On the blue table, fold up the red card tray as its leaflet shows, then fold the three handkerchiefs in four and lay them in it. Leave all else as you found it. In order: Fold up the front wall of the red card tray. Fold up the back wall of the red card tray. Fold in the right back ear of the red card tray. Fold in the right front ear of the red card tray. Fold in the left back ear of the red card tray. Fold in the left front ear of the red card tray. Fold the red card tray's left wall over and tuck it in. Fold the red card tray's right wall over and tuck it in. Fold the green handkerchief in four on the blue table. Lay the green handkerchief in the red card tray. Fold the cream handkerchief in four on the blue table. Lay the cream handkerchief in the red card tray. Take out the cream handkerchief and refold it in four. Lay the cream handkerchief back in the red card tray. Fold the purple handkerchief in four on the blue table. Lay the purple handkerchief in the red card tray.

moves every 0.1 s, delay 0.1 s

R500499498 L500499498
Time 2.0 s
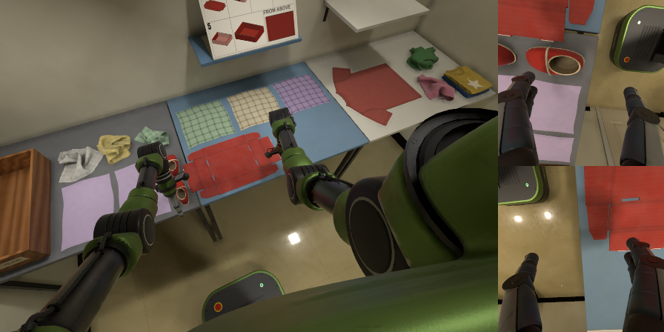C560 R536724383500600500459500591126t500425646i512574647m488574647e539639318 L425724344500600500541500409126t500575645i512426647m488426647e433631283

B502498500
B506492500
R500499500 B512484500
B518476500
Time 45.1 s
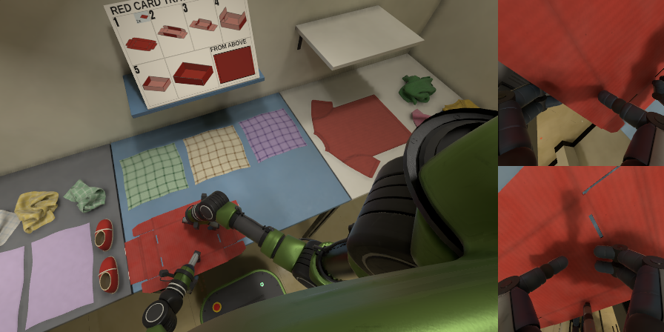C559 R456730318500600499600500493034t500474629i512525630m488525630e543655270 L451736281514590542529456585044t500531629i512470630m488470631e458641176

R502503499
hold
hold
hold
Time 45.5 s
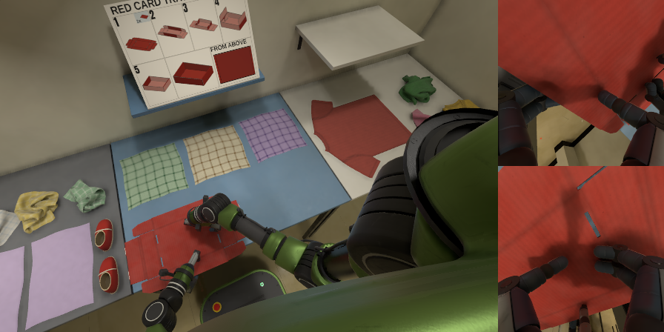C559 R457732317500600499600500493034t500474629i512525630m488525630e543655269 L451735281514590542529456585044t500531629i512470630m488470631e458642177

hold
R500502499
R500505499
R500507499
R500508500
R501509500t500499501
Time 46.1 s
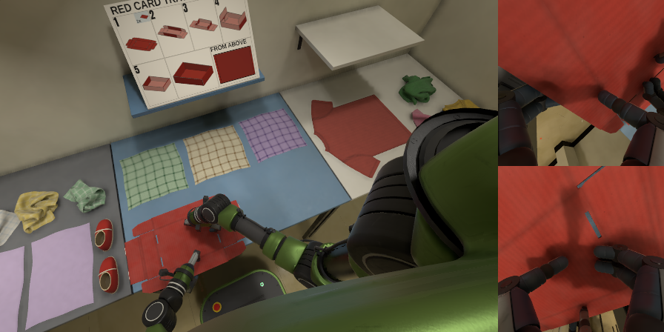C559 R456733317500600499600500493033t500475628i512525630m488525630e543655270 L451735281514590542529456585044t500531629i512470630m488470631e458642177

Rt500498502
Rt500497503i500500501m500499501 L500500501
R503507500500500499500
Rt500496504
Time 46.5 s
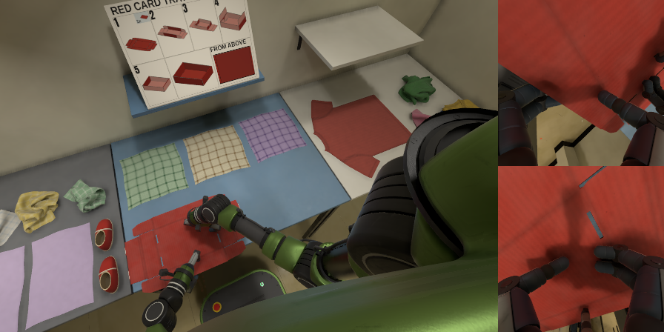C559 R456733318499600500600501493032t500476628i512525630m488526630e542655270 L451735282514590542529456585044t500531629i512470630m488470631e458642177

Ri500500502
Rt500496504m500499502
Rt500495504
hold
Rt500495504i500501501m500500501
Rt500494504
Ri500502501
hold
Rt500493504
Rm500501501
hold
R502508500t500492504i500503501 L500498501
L501497501
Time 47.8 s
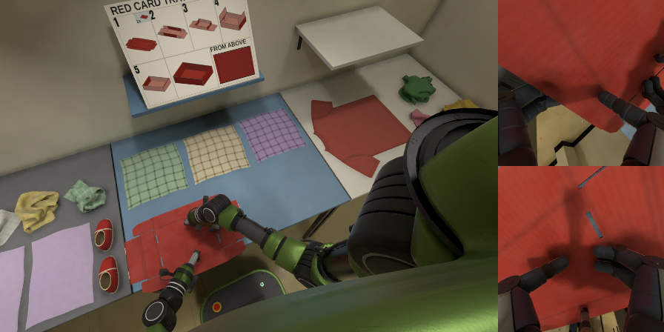C559 R456733318499600500600501493032t500475629i512524631m488525631e543655270 L451735282514590542529456585044t500531629i512470630m488470631e458642177

L501496500
L501496500
Rt500491505 L500495500
R502507500 L500494500
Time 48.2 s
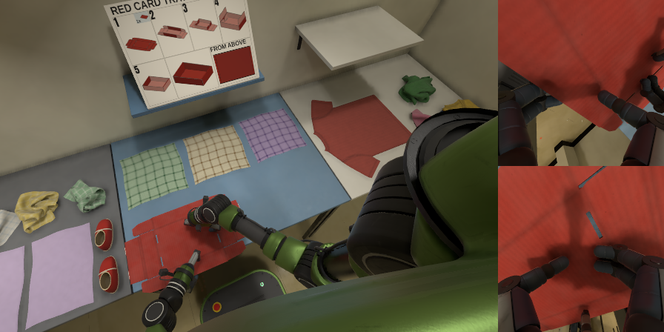C559 R456733318499600500600501493032t500475629i512525631m488525631e543655270 L451734281514590542529456585044t500531629i512470631m488470631e458641176

Rm500502501 L500493500
Rt500490505 L500492500
Rm500502500 L500492500
L499492501i500502499
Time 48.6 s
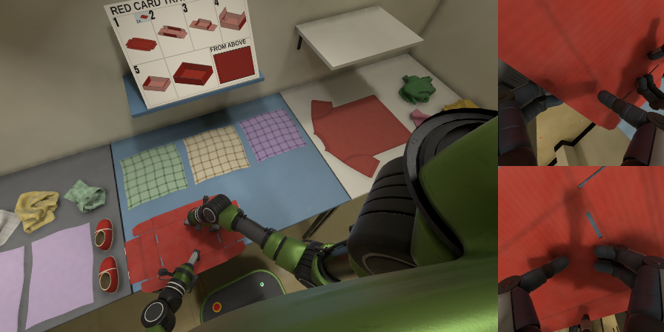C559 R456733317499600500600501493033t500475629i512526631m488525631e543655270 L451732281514590542529456585045t500531629i512468632m488470631e458640175

L499492501i500503498
Rt500490504i500501500 L499492501
Li500505497
Rt500489504
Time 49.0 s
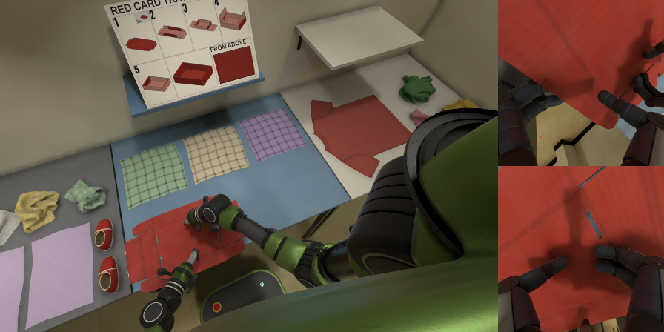C559 R456733318498600500600502493034t500475629i512526631m488526630e543655270 L451730281514590542529455585046t500531629i512467632m488469631e459640174

Li500506496
R501508499
R501507499t500489505 Li500507496
Ri500501501m500501502 Li500507496
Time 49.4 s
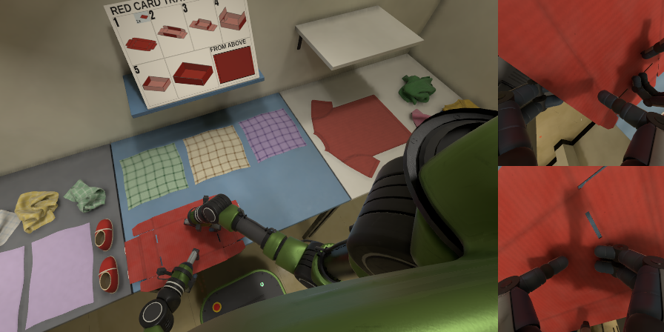C559 R456733318498600500600502493034t500474629i512525630m488525630e543655270 L451729282514589542529455585046t500531629i512468632m488470631e459640174

Li500507496
R501508499 Li500508496
R501511499
R501513499 Li500508495
R501514499i500500501
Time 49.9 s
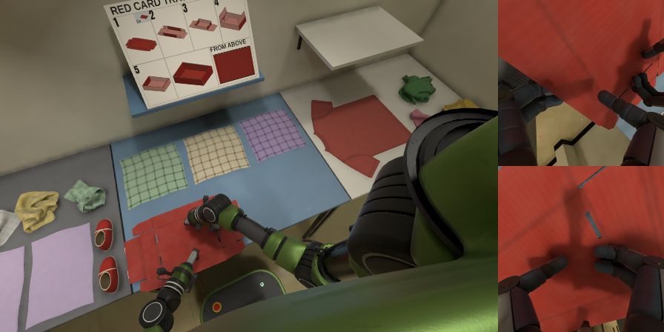C559 R456733318498600500600502493034t500474629i512526631m488525630e543655270 L451729282514589542529455585045t500531629i512468631m488470631e459640174

R502514499 Li500509495
Rt500489505
R502514500
Li500509495
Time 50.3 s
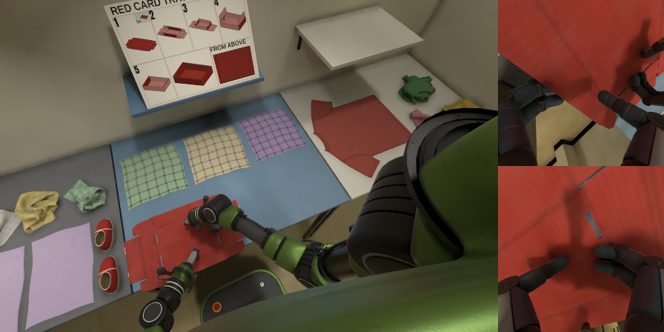C559 R456733318498600500600502493034t500474629i512526631m488525631e543655270 L451729282514589543529455585045t500531629i512469631m488470631e459640175

R502515499
Ri500499501 Li500509495
hold
hold
Rt500488506
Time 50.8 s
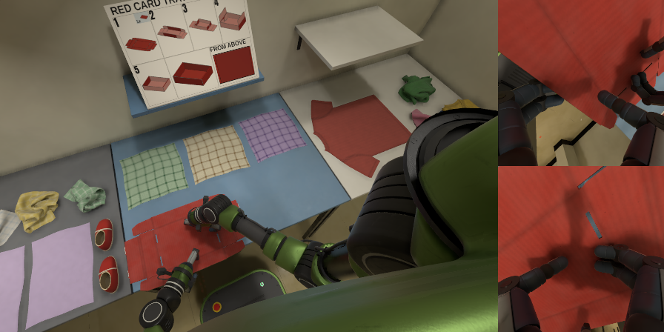C559 R456733318498600500600502493034t500474629i512526630m488525630e543655270 L451729282514589543529455585045t500531629i512469630m488470631e459640175

hold
Rm500501502
Li500509496
hold
Ri500498501
hold
L499497501
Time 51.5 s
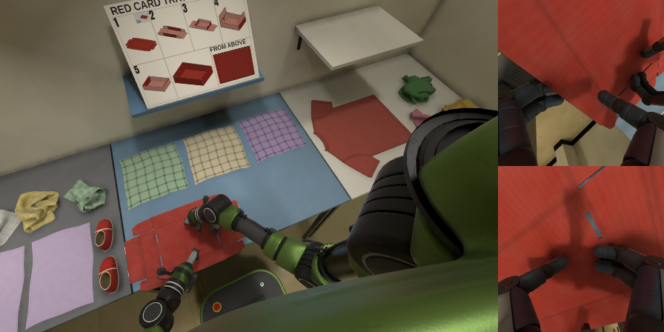C559 R456733318498600500600502493034t500474629i512526630m488525630e543655270 L451729282514589543529455585044t500531629i512470630m488470631e459640175

L499495502
L499493502
Ri500500501 L498493503
L498492504
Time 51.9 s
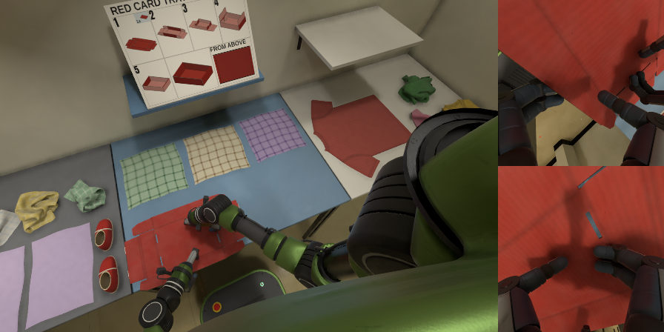C559 R456733318498600500600502493033t500474629i512524630m488525630e543655270 L451728282514589543529455585044t500531629i512470630m488470631e459640174

L497492505
Rt500487506 L497491505
L497492506
L497493506
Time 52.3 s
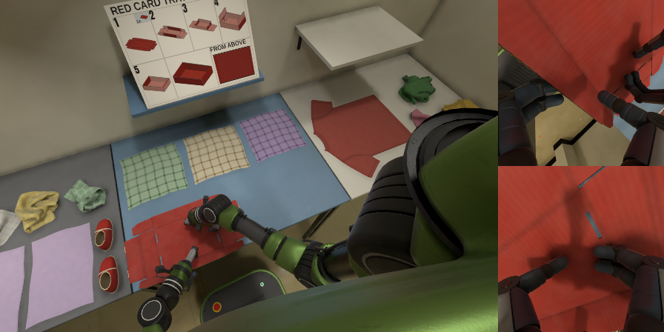C559 R456733318498600500600502493033t500474629i512524630m488525630e543655270 L451726283514589543529455585044t500531629i512470630m488470631e459640174

Ri500501501 L496493507
L496494507
Rt500487507 L496495507
R502515499
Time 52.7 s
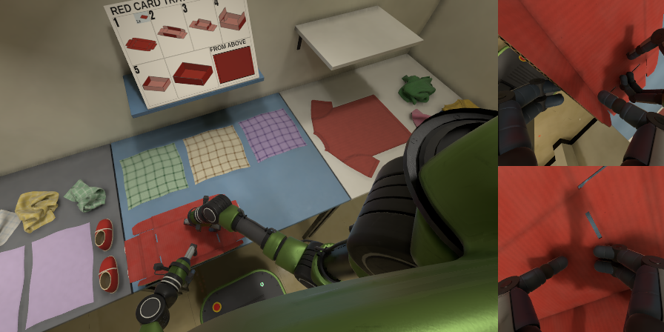C559 R456733318498600500600502493033t500474629i512524630m488525630e543655270 L450723285514589542528455585044t500531629i512470630m488470631e459640175

hold
Ri500502501
R502515499499499497500 L499499502
hold
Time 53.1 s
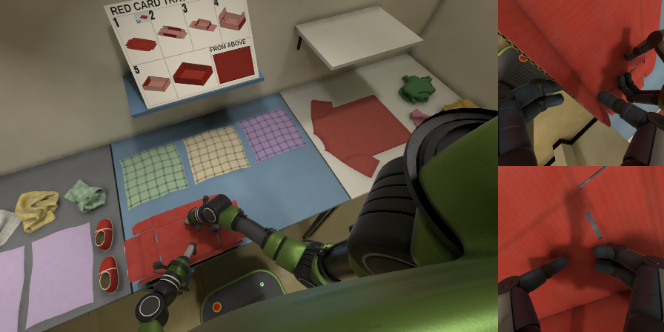C559 R455733318497600500600503493033t500474629i512524631m488525631e543655270 L449723286514589542528455585044t500531629i512470630m488470631e459640175

hold
L498499504
L497498506i500508497
Ri500502501 L496497508
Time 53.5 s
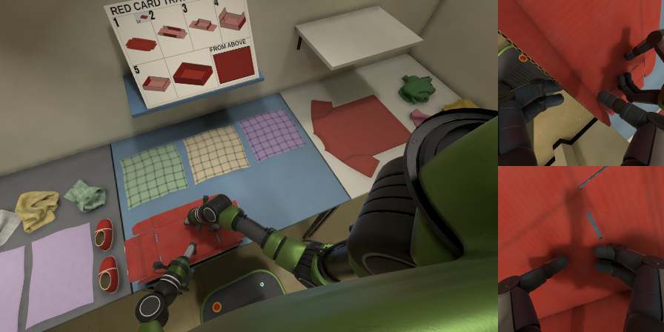C559 R455733318497600500600503493033t500474629i512525631m488525631e543655270 L449723286514590542528455585044t500531629i512470630m488470631e459640175

Rm500502502 L496497509
L495497510
Rt500486506 L495497511
L495497511
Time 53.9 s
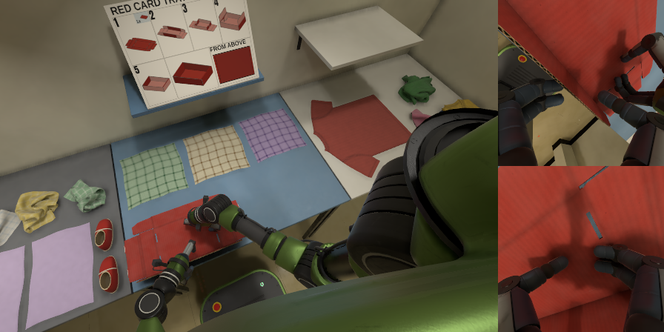C559 R455733318497600500600503493033t500474630i512525631m488525631e543655270 L449722288514590542528456585044t500531629i512470630m488470631e459641177

L495498512
L494499512i500508497
L494500512
L495501511
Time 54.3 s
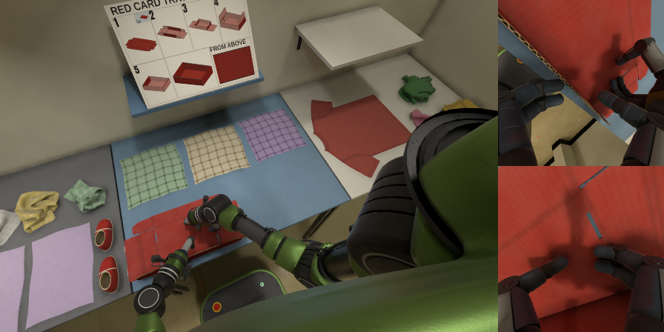C559 R455733318497600500600503493033t500474629i512525631m488525631e543655271 L447721291514590542528456585044t500531629i512470630m488470631e459642179

L495501509
L496501508i500507498
Rt500485506 L496502507
Ri500503501 Li500505499
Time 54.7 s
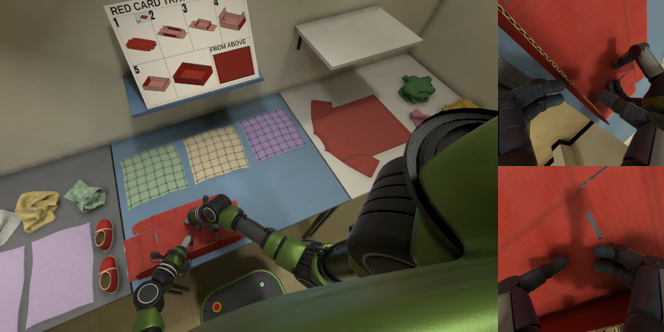C559 R455733318497600500600503493033t500474629i512525631m488525631e542655271 L446721293514590542528456585043t500531629i512472629m488470631e458643181

Li500505500
hold
Rm500503502 Li500504500
Li500503500
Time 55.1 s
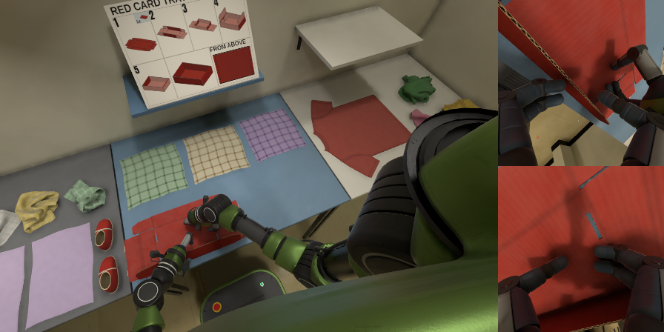C559 R455733318497600500600503493034t500474629i512525630m488525631e542655270 L446721294514590542528456585043t500531629i512472630m488470631e458644181

hold
L499502500499500500500i500502500
L499502498498499500500i500502501
L498503494496498501500i500501501
L498503491495496501500i500500501
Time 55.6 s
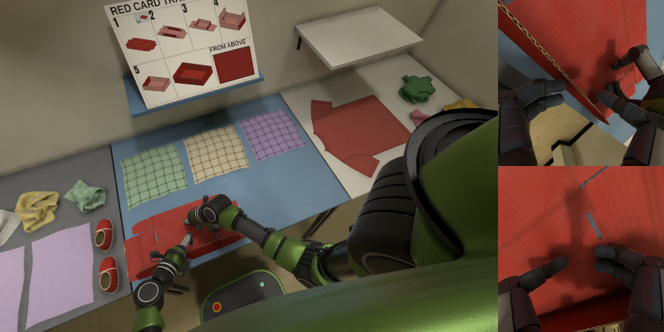C559 R455733318497600500600503493034t500474629i512525630m488525631e542655270 L446721292513590541527457586043t500531629i512474630m488470631e458643180

L498504488494495502500i500499501
Rm500504502 L497504486493495502500i500498501
Ri500502501 L495504487493495502500i500498501
Ri500502502 L492504490493494501500i500498500
